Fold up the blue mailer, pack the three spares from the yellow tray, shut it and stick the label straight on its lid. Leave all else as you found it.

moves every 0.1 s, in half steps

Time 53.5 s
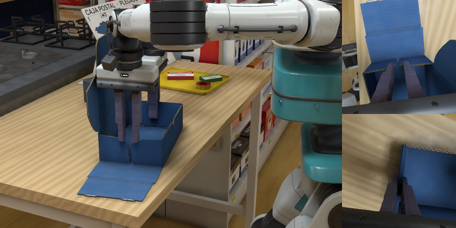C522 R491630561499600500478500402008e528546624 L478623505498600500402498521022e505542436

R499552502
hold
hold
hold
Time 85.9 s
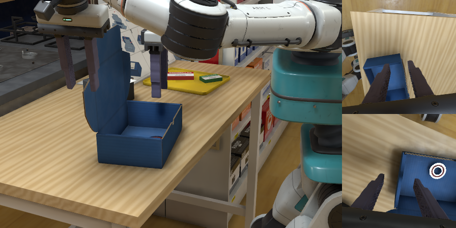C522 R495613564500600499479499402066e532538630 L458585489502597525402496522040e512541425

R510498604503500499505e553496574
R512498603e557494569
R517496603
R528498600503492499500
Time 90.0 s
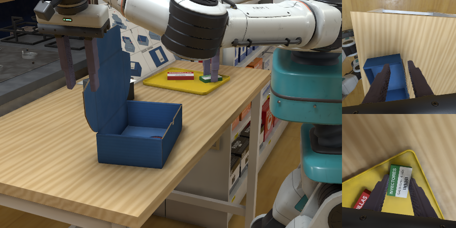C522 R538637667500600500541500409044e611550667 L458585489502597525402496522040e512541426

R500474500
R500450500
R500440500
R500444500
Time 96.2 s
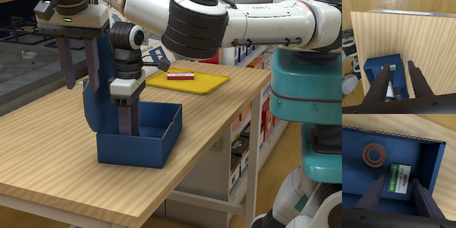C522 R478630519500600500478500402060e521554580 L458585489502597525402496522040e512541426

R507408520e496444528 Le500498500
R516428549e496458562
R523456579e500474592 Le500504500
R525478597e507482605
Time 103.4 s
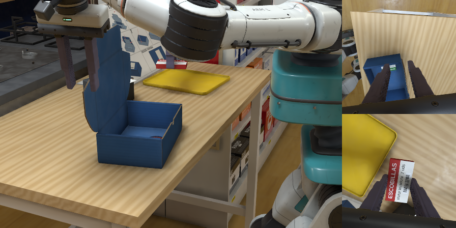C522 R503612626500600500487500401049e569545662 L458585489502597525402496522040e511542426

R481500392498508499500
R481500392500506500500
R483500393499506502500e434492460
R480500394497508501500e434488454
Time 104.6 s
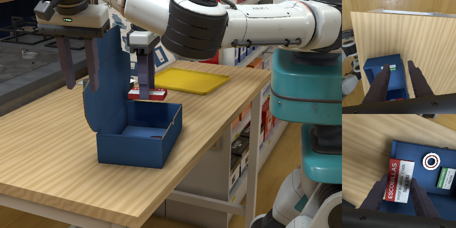C522 R486613553501600501479501402049e526543619 L458585489502597525402496522040e511541426

R480498439
R489500468
hold
hold
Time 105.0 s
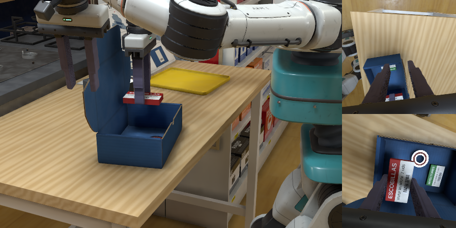C522 R484613547500600500479500402049e523544611 L458585489502597525402496522040e511541426

hold
hold
hold
R499522502
R499548502
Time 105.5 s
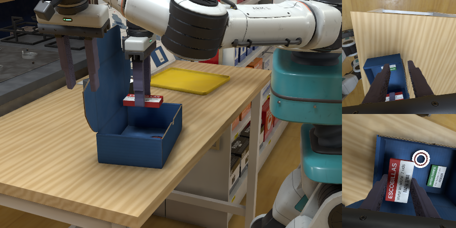C522 R485616547500600500479500402049e523545611 L458585489502597525402496522040e512541426

R500566500
R500574500e499530497
R500566500
R500550500
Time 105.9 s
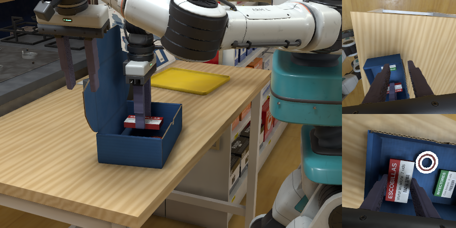C522 R484631547500600500479500402049e523552611 L458585489502597525402496522040e511542426

R500536500
R500528500
R500518500
R500510500500500500516
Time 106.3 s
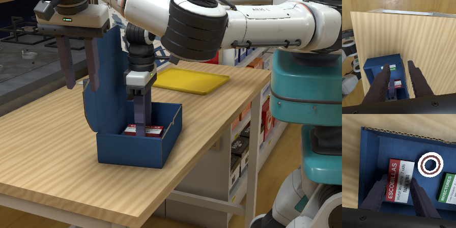C522 R484636547500600500479500402049e523555610 L458585489502597525402496522040e511542426

hold
R500500500
R500500500
R500496500
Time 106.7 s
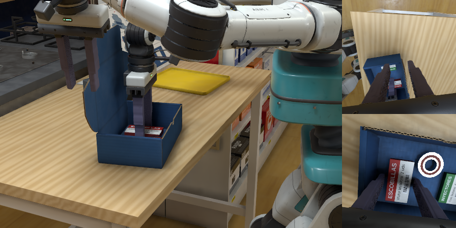C522 R484637547500600500479500402065e523556610 L458585489502597525402496522040e511542426

R500470500
R499440502
R501416503
R505402510e507446520
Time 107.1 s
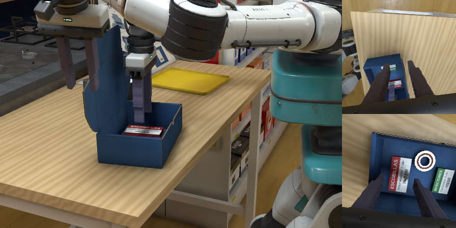C522 R485622548500600500479500402065e523550611 L458585489502597525402496522040e511542426

R513406533493500502500e517450547
R523420553486500503500e535468584
R527434570482500502500e550480600
R529442577482500502500
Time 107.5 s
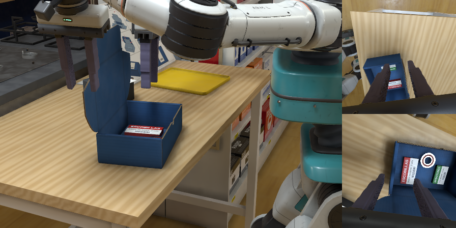C522 R489605561497599489479489403065e530542628 L458585489502597525402496522040e512541426

R530444580482500504500
R529446577482498504500
R516454566484492503500
R501466549489484502500
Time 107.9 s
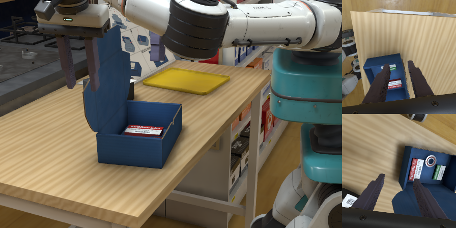C522 R494593576494597476484476404065e545541647 L458585489502597525402496522040e512541426

R493480529496474505500
R492490514502468507500
R491494507503466508500
R489494507503464510500
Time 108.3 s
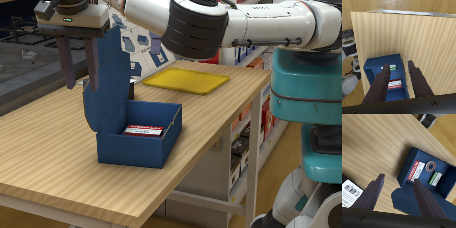C522 R492591579495597475509475404065e547542648 L458585489502597525402496522040e512541426

R488494508503464510500
R489494507503466510500e497494497
R488494504503466510500
R485494505503464510475
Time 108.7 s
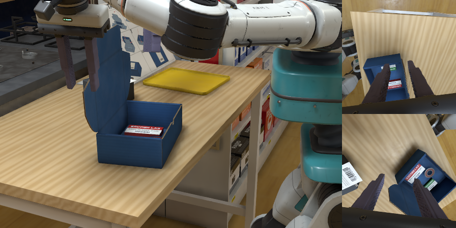C522 R489589581494597475537479409065e546541648 L458585489502597525402496522040e512541426

R483496504503464510500
R483496504503466510500
R485494505503466508500
R485492505503464508500
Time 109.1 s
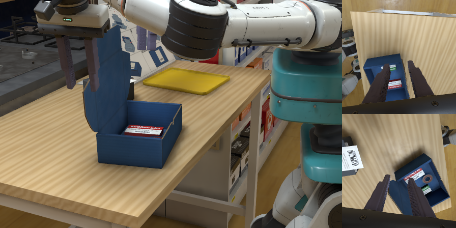C522 R485588582495597476561484423040e544542646 L458585489502597525402496522040e512541426

R483494504501464509500
R483496504501466509500
R483494504503466510500
R483494504503464510500e496492494
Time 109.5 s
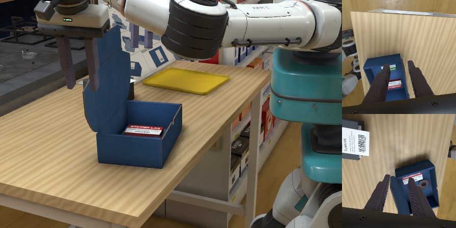C522 R482587583495597475579489439040e542542644 L458585489502597525402496522040e512541426

R483494504503464510500
R485494505503466510500
R485494505503466510500
R483496504503466510500
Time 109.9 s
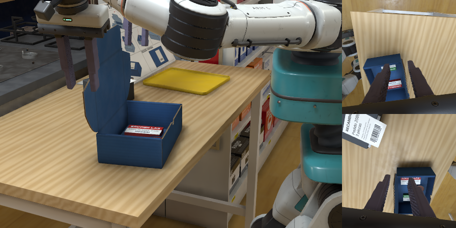C522 R478585584495597476594497466040e541541642 L458585489502597525402496522040e512541426

R486496503502472507500
R490496503502480507500
R496498500500488504500
hold
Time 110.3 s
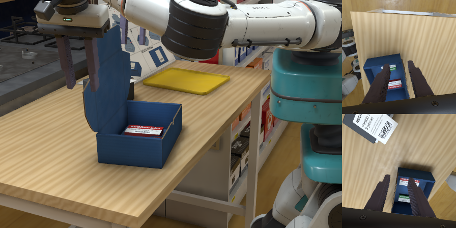C522 R477585584494597476598501479040e540541641 L458585489502597525402496522040e512541426

hold
B499500500
B490500500
B475500500
B461500500
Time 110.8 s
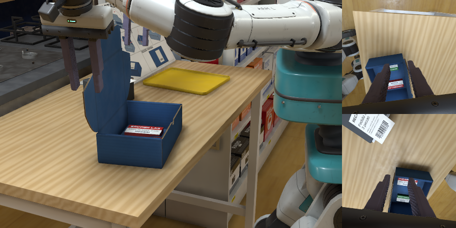C522 R481586583495597476598500479040e545542640 L462586488502597525402497522040e516541425

B455500500
B458500500
B471500500
B488500500
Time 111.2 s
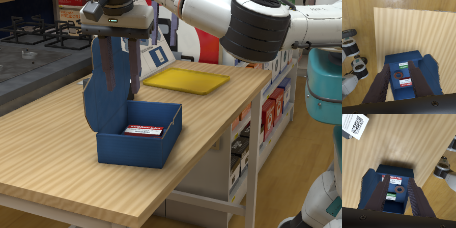C522 R498585580494597476598501479040e562541636 L479585484502597525402496522040e533541421

hold
hold
hold
hold
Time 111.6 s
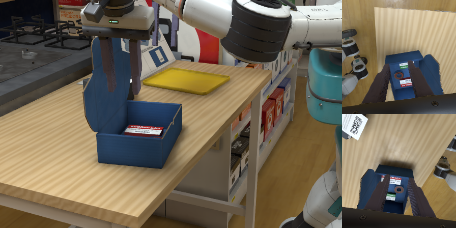C522 R498585580494597476598501479040e562541636 L479585484502597525402496522040e533541421

hold
hold
R474500505 L474500505
R448498513 L446498512499500497500
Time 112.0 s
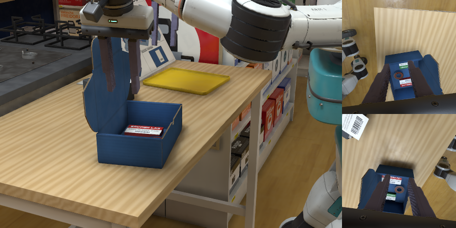C522 R497585580494597476598501479040e561541635 L478585484502597525402496522040e532541423

R425500517501500498500 L422500515498500495500
R416504518 L411502520500500496500
R424516508495500502500 L420514525503500497500
R439534496488502504500 L437530530510498497500
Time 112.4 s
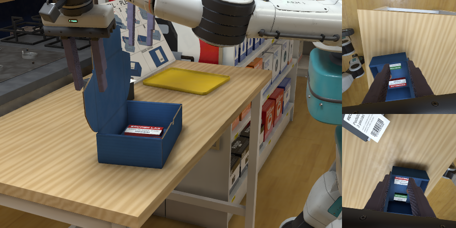C522 R480586583496596474598499479040e552540622 L460586489506596526402501522040e522539442

R460558481481502506500 L469554537518498496500
R479572464475500510500 L495574541527500495500
R490566464476500508500e512550526 L506570534527500497500e506548479
R494548476481502506500e510534519 L505550526520498497500
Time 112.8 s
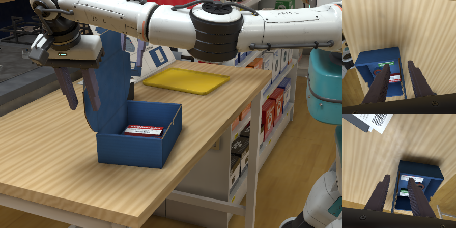C522 R474600576492590458598499479040e552551623 L457600497510590542402501522040e521548445

R498524489e508520512 L503526514
Re504508506
R501498498
R500500500500500500495 L501500498500500500495
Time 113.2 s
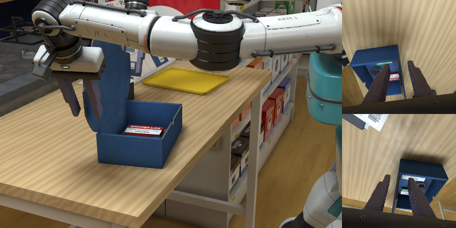C522 R474603575490589455598500478040e553553624 L457603499510588546402500521040e521551444

hold
L500500500
R501500498500500500495
hold
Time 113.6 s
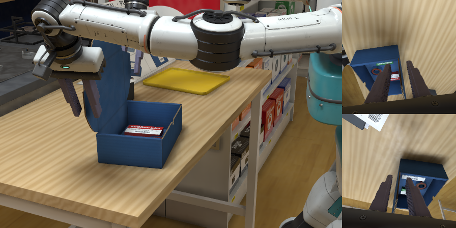C522 R474603575490588454598500478030e553553624 L457603499510588546402500521035e521551444

R500500500500500500495 L500500500500500500495
hold
R500500500500500500495 L500500500500500500495
R500500500
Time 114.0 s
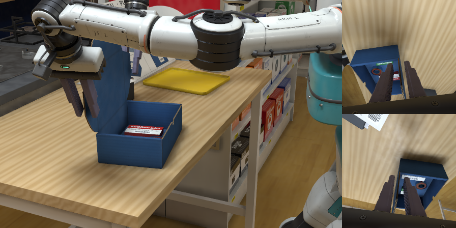C522 R474603575490588454598500478020e553553624 L457603499510588546402500521025e521551444

R500500500500500500495 L500500500500500500495
hold
R500500500500500500495 L500500500500500500495
hold
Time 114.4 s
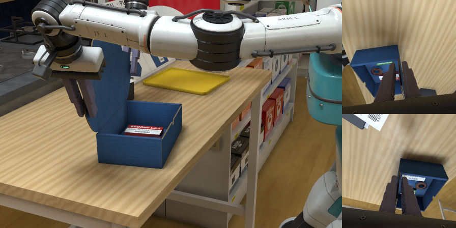C522 R474603575490588454598500478010e553553624 L457603499510588546402500521015e521551444

R500500500500500500497 L500500500500500500495
hold
R500500500500500500497 L500500500500500500497
hold
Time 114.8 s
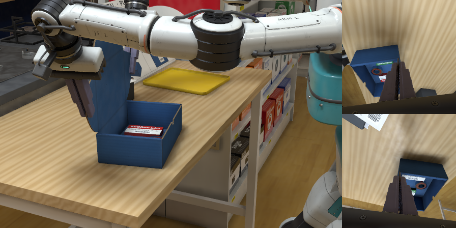C522 R474603575490588454598500478002e553553624 L457603499510588546402500521004e521551444

L500500500500500500497
R500500500500502500500 L501500498500498500500
R505500498500514500500 L505500498500484500500
R512500496500530500505 L511500498500470500500
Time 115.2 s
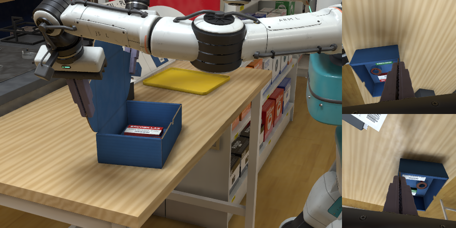C522 R474603575488588455596500474002e554553626 L458603498508588546401500516002e522552441

R517500496499536502500 L515500499499466502500
R515500493499534502500 L517500500500464500505
R514500492498534499500 L517500500500464500500e528498449
R514500490498536499500 L517500500501464498500e524494458
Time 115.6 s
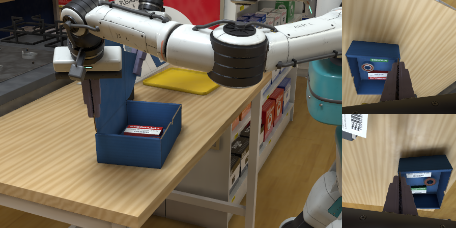C522 R478603574475588460586501449002e560555635 L461603498494588547401499489002e529553427

R515500489498536499500 L516500502501464498500e522494465
R512500490498536499500 L516500504501464498500
R511500489498536499500 L515500506500464500500
R511500489500536500500 L514500508500464500500
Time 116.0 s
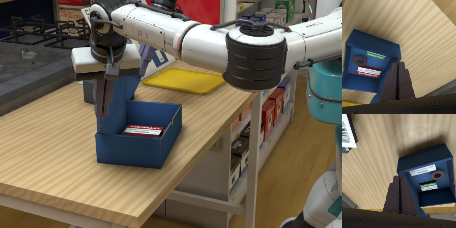C522 R480603571464588468568501427002e563553638 L465603499481588543408499462003e534552420

R509500486500536500500 L514500508501464498500
R509500486498536499500 L514500508501464498500
R508500486498536499500 L514500509500466500500
R508500486500534500500 L514500509500466500500
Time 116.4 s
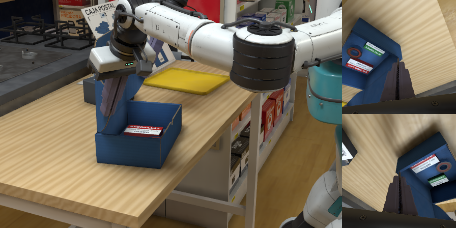C522 R482603569456588479545501411002e562552637 L468603501469588537422499438003e536551418

R506500485500534500500 L513500511503464499500
R506502485500536500500 L511500511502464501500e492490510
R506502483499536504500e479490475 L512502513503464503500
R508504484500534506500 L513504511504466506500
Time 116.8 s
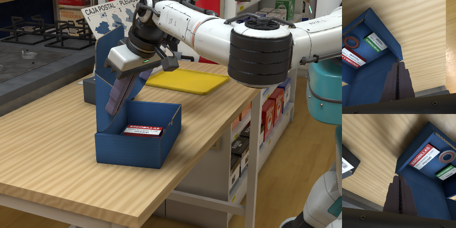C522 R484603565451587492518501402002e559551633 L470604503459587528442499418003e535550419

R509506482500534511500 L515504512505466508500
R509508482500534513500 L515506512505466510500
R508510484501532515500 L515508512506468513500
R508510484499530519500 L515512510509470516500
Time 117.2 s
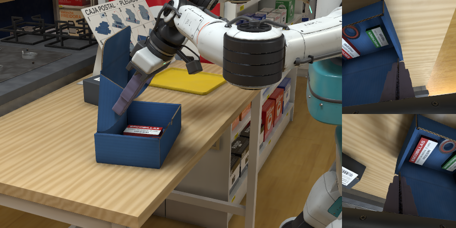C522 R485604562443582505495502400002e554552626 L473604505447582519463498407003e533552421

R510514485500526523500 L516514508511472521500
R509516486501524526500 L514516508510476523500
R511518489500518528500 L513518505512482526500
R512522492503512531500 L514520503511488528500
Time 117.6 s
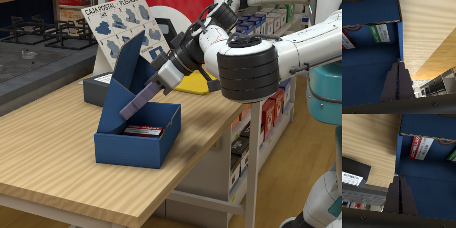C522 R488608559429568518474498403002e551558620 L476608507427567513484502401003e532559424

R511524493504508534500e494528481 L513522500510492531500
R512524496505502532500 L511522500507498533500
R510522497507500528500 L507520498506500530500e510534495
R508520497506500524500 L505518498506500524500
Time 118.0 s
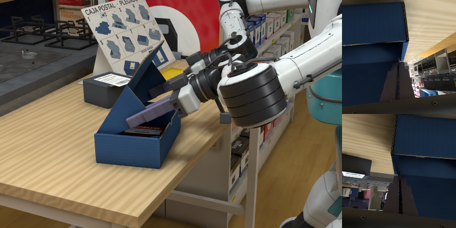C522 R490613558414546523472495404002e550565616 L479613507413546515486505401003e534568423

R505512498503500514500 L503510499503500514500
L502502501
R500502500
hold
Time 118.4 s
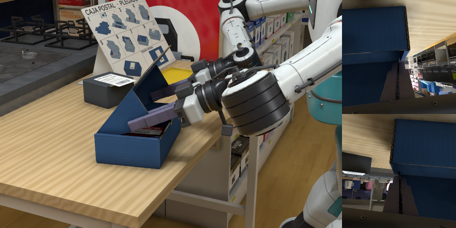C522 R491614558412540524472495404002e550567614 L479614507410540516485506401003e535571423

L499500502498500499514
hold
hold
hold
L501500498501500498500
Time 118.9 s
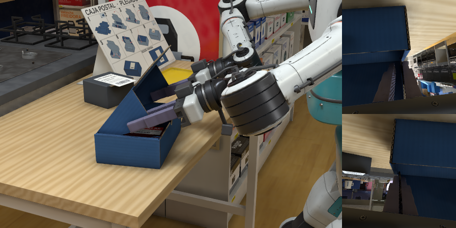C522 R491614558412540524472495404002e550567614 L479614507410541516485505401017e535571424

L508500497498502489500
L517500494495504479500
L526498493495506473500
L533500491493508467500
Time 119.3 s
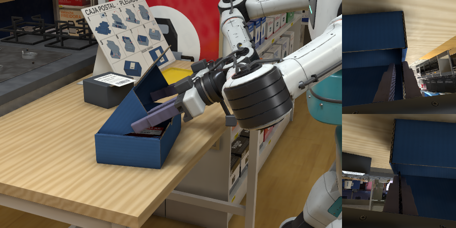C522 R491614558412540524472495404002e550567614 L482614506415551517484505401017e536566420

L532500489492508465500
L527498485492508465500e506456483
L520494475489510468500e511452476
L510490461483512470500
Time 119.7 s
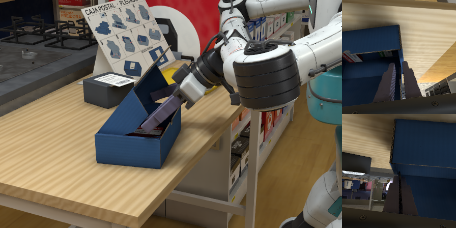C522 R491614558412540524472495404002e550567614 L489613502434573518478503403017e538557416

L499484451478514473500
L489478449477516476500
L484470462479520481500
L482462480479524488500
